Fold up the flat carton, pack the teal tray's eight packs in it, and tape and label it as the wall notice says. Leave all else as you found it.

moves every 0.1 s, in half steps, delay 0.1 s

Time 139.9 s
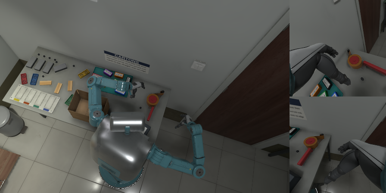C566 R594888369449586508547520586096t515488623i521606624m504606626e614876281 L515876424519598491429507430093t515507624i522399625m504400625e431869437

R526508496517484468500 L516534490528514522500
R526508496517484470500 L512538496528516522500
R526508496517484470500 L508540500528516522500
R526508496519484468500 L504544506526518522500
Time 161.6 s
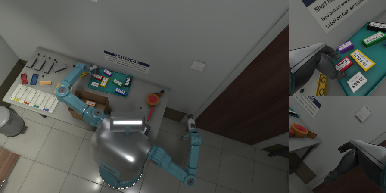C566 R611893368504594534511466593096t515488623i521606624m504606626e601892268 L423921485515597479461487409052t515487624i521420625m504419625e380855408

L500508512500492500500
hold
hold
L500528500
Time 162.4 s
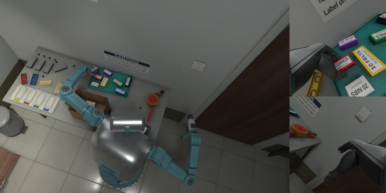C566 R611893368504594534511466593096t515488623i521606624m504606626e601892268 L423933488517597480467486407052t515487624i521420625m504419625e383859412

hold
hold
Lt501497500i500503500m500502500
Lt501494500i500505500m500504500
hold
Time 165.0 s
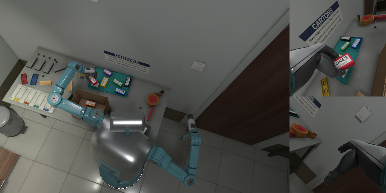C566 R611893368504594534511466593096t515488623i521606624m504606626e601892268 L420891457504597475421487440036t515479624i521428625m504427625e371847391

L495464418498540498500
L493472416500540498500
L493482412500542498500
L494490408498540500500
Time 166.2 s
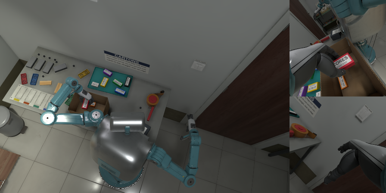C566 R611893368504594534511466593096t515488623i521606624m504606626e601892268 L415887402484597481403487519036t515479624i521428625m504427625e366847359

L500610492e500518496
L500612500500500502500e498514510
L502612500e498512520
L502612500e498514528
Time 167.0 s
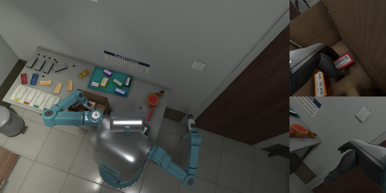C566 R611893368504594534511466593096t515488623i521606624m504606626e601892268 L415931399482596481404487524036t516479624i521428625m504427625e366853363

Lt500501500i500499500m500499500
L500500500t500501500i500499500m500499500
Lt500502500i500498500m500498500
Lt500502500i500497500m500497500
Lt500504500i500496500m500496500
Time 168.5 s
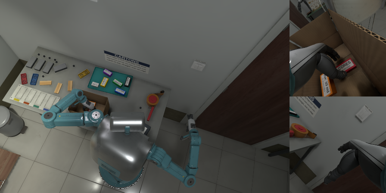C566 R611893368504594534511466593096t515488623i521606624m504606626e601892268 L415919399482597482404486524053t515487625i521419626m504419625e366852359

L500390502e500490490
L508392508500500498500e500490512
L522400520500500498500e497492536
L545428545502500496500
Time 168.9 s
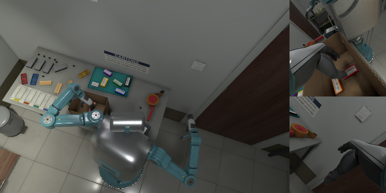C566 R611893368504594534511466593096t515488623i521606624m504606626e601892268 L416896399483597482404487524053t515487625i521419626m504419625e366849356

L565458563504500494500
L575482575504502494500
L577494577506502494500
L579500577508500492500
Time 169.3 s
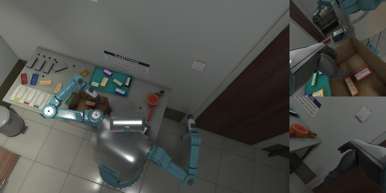C566 R611893368504594534511466593096t515488623i521606624m504606626e601892268 L428885411486598484404490524053t515487625i521419626m504419625e367848375

L579500577508500492500
L579506577508500494500
L579512577508500494500
L575522575508500494500
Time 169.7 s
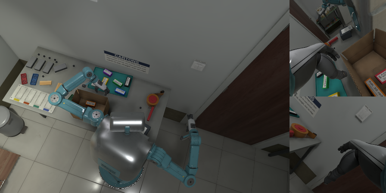C566 R611893368504594534511466593096t515488623i521606624m504606626e601892268 L447886430490599490403493524053t515487625i521419626m504419625e376851402

L573534573508500494500
L571546569508500494500
L567554567508500494500
L565558567510500494500
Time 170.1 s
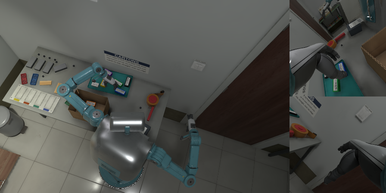C566 R611893368504594534511466593096t515488623i521606624m504606626e601892268 L460893443494600494403496524053t515487625i521419626m504419625e385855414

L565558567510500494500e555520549
L565560565508500494500
L565558567508500494500
L565560567508500494500
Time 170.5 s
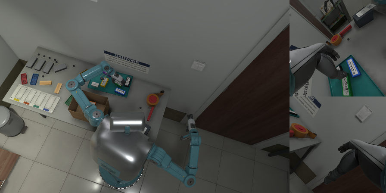C566 R611893368504594534511466593096t515488623i521606624m504606626e601892268 L475905458498600499403498524053t515487625i521419626m504419625e397860425

L565560567510500494500
L565560565510500494500
L559556561508500494500
L535536541
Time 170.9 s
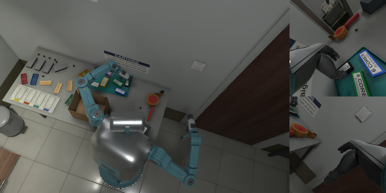C566 R611893368504594534511466593096t515488623i521606624m504606626e601892268 L489917471502600504403501525053t515487625i521419626m504419625e412867433

L512514516504500500500
hold
hold
hold
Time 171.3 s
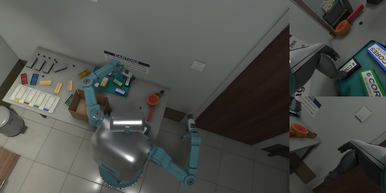C566 R611893368504594534511466593096t515488623i521606624m504606626e601892268 L494922477503600506403502525053t515487625i521419626m504419625e419870434

hold
L498528502i500501500m500501500e500504498
L498554502
L498556502
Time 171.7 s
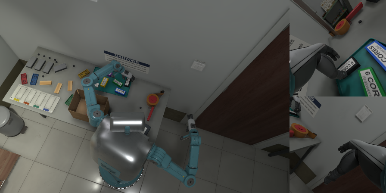C566 R611893368504594534511466593096t515488623i521606624m504606626e601892268 L494927477503600506403502525053t515487625i521419626m504419625e419871434

L498540502
L500522500
hold
hold
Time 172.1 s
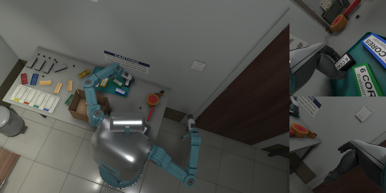C566 R611893368504594534511466593096t515488623i521606624m504606626e601892268 L494933477503600506403502525053t515487625i521420626m504420625e420874434

Lt500497500i500503500m500503500
Lt500495500i500505500m500505500
Li500505500
Lt500495500i500506500m500505500
Lt500495500i500501500m500505501
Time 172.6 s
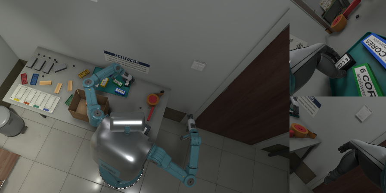C566 R611893368504594534511466593096t515488623i521606624m504606626e601892268 L494933477503600506403502525045t516483625i521423626m504424625e420874434

Lm500505500
Lt499495500m500505500
Lt499498499i500504499m500501499
Lt500493498i500507499m500502499
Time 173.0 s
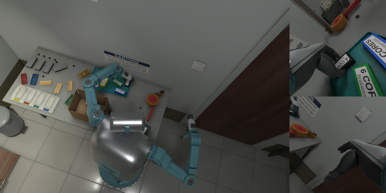C566 R611893368504594534511466593096t515488623i521606624m504606626e601892268 L494933477503600506403502525039t515480625i521424626m504428626e420874434

Lt501489498i499509499m500504499
L500492500t501489498m500505499
L500452500t500489498i500507499m500506498
L496410496t500489498i500507499m500507498
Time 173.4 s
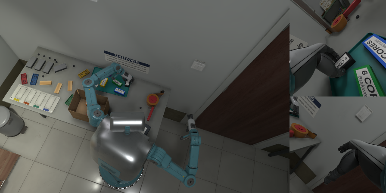C566 R611893368504594534511466593096t515488623i521606624m504606626e601892268 L494931477503600506403501525035t516478624i521427625m504428626e420874434

L482394480
L467402461500500498500e440452485
L453420445e426460473
L443434431e421468463
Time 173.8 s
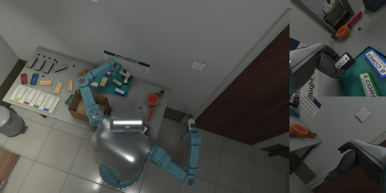C566 R611893368504594534511466593096t515488623i521606624m504606626e601892268 L489911471504600507403502525035t516478624i521428625m504429625e412865433

L437442425
L435444425498500498500
L435444425
L435444425
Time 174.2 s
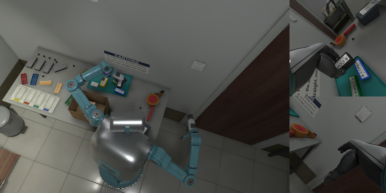C566 R611893368504594534511466593096t515488623i521606624m504606626e601892268 L476898456505600507403503524035t516478624i521428625m504429625e395859423

L435444425
L433446423
L433452421498500498500
L431462419
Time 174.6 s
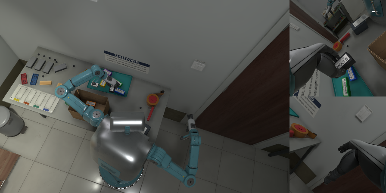C566 R611893368504594534511466593096t515488623i521606624m504606626e601892268 L462886440505600507403503524035t516478624i521428625m504429625e381853409

L427474415e450488395
L425486415498502498500
L425496415
L427506417
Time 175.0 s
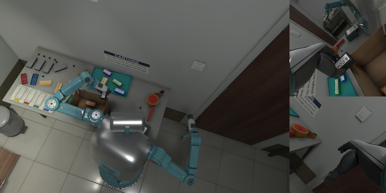C566 R611893368504594534511466593096t515488623i521606624m504606626e601892268 L444882419507600507403505524035t516478624i521428625m504429625e368849379

L439536427
L455568445
L473594470498500500500
L490608490e500510478
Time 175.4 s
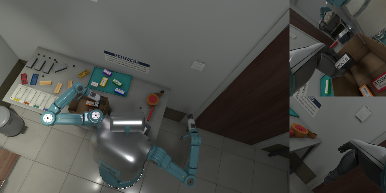C566 R611893368504594534511466593096t515488623i521606624m504606626e601892268 L435892408507600506403505525035t516478624i521428625m504429625e366850360

L498612500e500510508
L500612502e498510518
L500612500
L500608498
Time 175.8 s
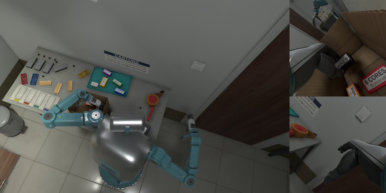C566 R611893368504594534511466593096t515488623i521606624m504606626e601892268 L435916407507600505403506525035t516478624i521428625m504429625e366852359

L500582500
L500552500t499491498i500505499m501504499
L500524500t500497500i500502500m500501500
Lt500501500i500499500m500499500
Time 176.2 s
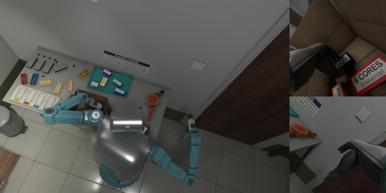C566 R611893368504594534511466593096t515488623i521606624m504606626e601892268 L435932407507600505403505525035t515479624i521428625m504428625e366854366

L500500500t500501500i500498500
Lt500502500i500498500m500498500
Lt500502500i500498500m500498500
Lt500504500i500496500m500496500
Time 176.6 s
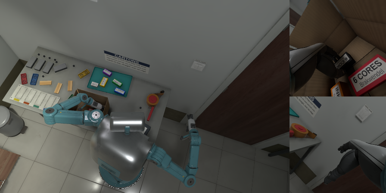C566 R611893368504594534511466593096t515488623i521606624m504606626e601892268 L434932407507600506403505525040t515481624i521426626m504426626e366854366

hold
Lt500502500
hold
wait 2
L500454500t500505500i500495500m500495500
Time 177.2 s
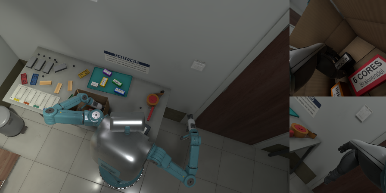C566 R611893368504594534511466593096t515488623i521606624m504606626e601892268 L434932407507600506403505525046t515484624i521422626m504423626e366854367

L500406500t500510500i500490500m500489500e501490458
L500386498t500515500i500485500m500485500e501494454
L500388500t500518500i500483500m500483500
L498388502t500514500i500489500m501486500
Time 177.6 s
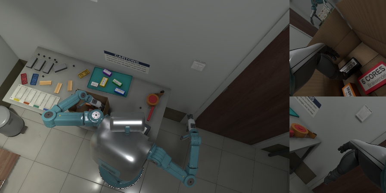C566 R611893368504594534511466593096t515488623i521606624m504606626e601892268 L435916407507600506403505525065t515493625i521413626m504413626e366853360

L500390504i500493500
L504398522500502500500
L507410548502506500500t500501500
L511442578504508502500
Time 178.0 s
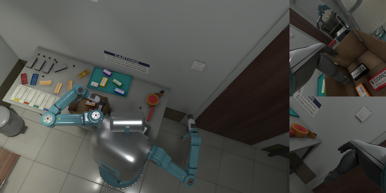C566 R611893368504594534511466593096t515488623i521606624m504606626e601892268 L434893409506600506403505525092t515507625i521400626m504399626e366851360

L514474600506508502500
L514498610508510502500
L514510610508510502500
L514522608508510504500
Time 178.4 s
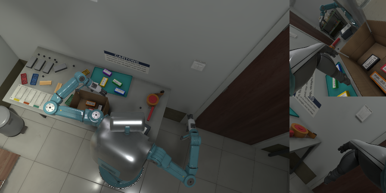C566 R611893368504594534511466593096t515488623i521606624m504606626e601892268 L437886428506599510405502532093t515507624i521400626m505399626e368850381

L514534606510510504500
L514546602510510504500
L512556598510510504500
L512560594510510504500
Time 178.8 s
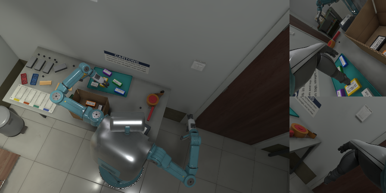C566 R611893368504594534511466593096t515488623i521606624m504606626e601892268 L440892451504599515408498539093t515507625i521400626m505399626e375852400

L512562594510510504500
L512562594510510504500
L512560594508510504500
L510560594508510504500e571522565
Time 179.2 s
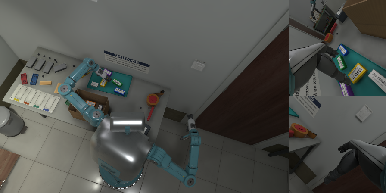C566 R611893368504594534511466593096t515488623i521606624m504606626e601892268 L443905471503598520411493545093t515507625i521400626m505399626e386856415

L510560594510510504500e579520563
L510558594512510504500
L511556588510510504500
L507538558
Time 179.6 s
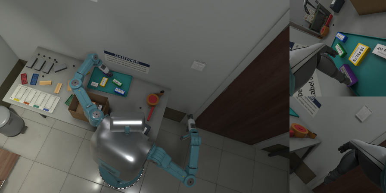C566 R611893368504594534511466593096t515488623i521606624m504606626e601892268 L445918491503597525415489552093t515507625i521400626m505399626e403862428

L504516524504502502500
hold
hold
hold
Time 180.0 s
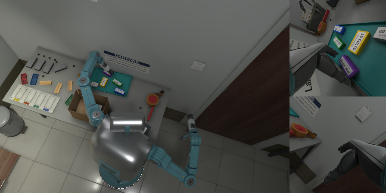C566 R611893368504594534511466593096t515488623i521606624m504606626e601892268 L446922498502596527417487554093t515507625i521400626m505399626e413864433

hold
L500526498
L500552498
L500558500
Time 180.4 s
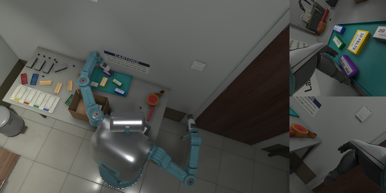C566 R611893368504594534511466593096t515488623i521606624m504606626e601892268 L446926498502596528417486554093t515507625i521400626m505399626e414866433

L500542500
L500522500
L500508500
hold
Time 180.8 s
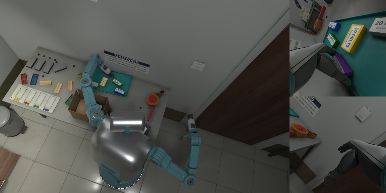C566 R611893368504594534511466593096t515488623i521606624m504606626e601892268 L446933498502596528417486554093t515507625i521400626m505399626e416869434

Lt500498500i500501500m500502500
Lt500496500i500503500m500504500
Lt500496500
Lt500496499i500503499m500504499
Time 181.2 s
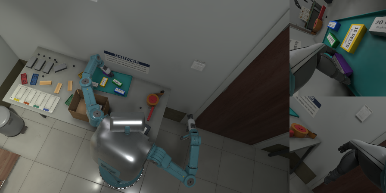C566 R611893368504594534511466593096t515488623i521606624m504606626e601892268 L446934498502596528417486554087t515504625i521402626m505402626e416869433

Lt500496500m500504500
Lt500496500i500503500m500505500
Lt500494500i500505500m500505500
Li500505500m500505500
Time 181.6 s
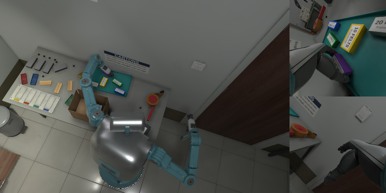C566 R611893368504594534511466593096t515488623i521606624m504606626e601892268 L446934498502596528417486554080t515500624i521405625m505406625e416869433

Lt500499500i500499500m499500500
Lt500495501i500501501m500501500
Lt500490501i500505501m500502500
Lt500487501i500508501m500504500
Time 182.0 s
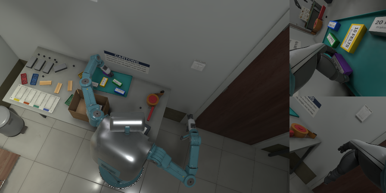C566 R611893368504594534511466593096t515488623i521606624m504606626e601892268 L446934498502596528417486554077t515499624i521406626m504407625e416869433

L500492500m500505500
L500454500
L498412496500498500500i499508500
L490394476500496500500e438450481
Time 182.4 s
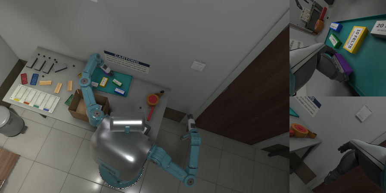C566 R611893368504594534511466593096t515488623i521606624m504606626e601892268 L446927498502596528417486553075t515497625i521407626m504407625e414868433

L483402456500494500500e421454465
L473422434498492500500e411468449
L467436417498490498500e405474432
L466444409498490498500
